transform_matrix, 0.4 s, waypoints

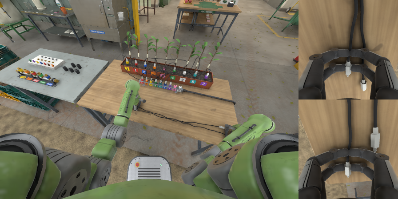R 292 -556 795, 0 0 -100, 93 -36 0, 0, tips 19 -5 127, 18 7 128, -18 11 126, -18 -13 128. L 537 108 796, -1 0 -100, -92 39 1, 0, tips 19 9 128, 18 -5 128, -18 -12 127, -18 12 127. Base. Head 0 55. Camera 103 -1 1521, 57 0 -82, 0 -100 0
right matrix: 0.361 0.932 0.005 0.292 0.933 -0.361 -0.001 -0.556 0.001 0.005 -1.000 0.795; gripper: 0.000; thumb: 0.019 -0.005 0.127; index: 0.018 0.007 0.128; middle: -0.018 0.011 0.126; ring: -0.018 -0.013 0.128
left matrix: -0.391 -0.920 -0.005 0.537 -0.920 0.391 0.004 0.108 -0.001 0.006 -1.000 0.796; gripper: 0.000; thumb: 0.019 0.009 0.128; index: 0.018 -0.005 0.128; middle: -0.018 -0.012 0.127; ring: -0.018 0.012 0.127
base: 0.000 0.000 0.000
head: 0.001 0.958

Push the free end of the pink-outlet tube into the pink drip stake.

right matrix: 0.361 0.932 0.004 0.293 0.932 -0.361 0.000 -0.555 0.001 0.004 -1.000 0.820; thumb: 0.018 0.018 0.108; index: 0.018 -0.030 0.093; middle: -0.018 -0.024 0.099; ring: -0.018 0.023 0.098
left matrix: -0.390 -0.921 -0.003 0.537 -0.921 0.390 0.001 0.107 0.000 0.003 -1.000 0.820; thumb: 0.018 -0.014 0.110; index: 0.018 0.027 0.097; middle: -0.018 0.021 0.100; ring: -0.018 -0.021 0.100
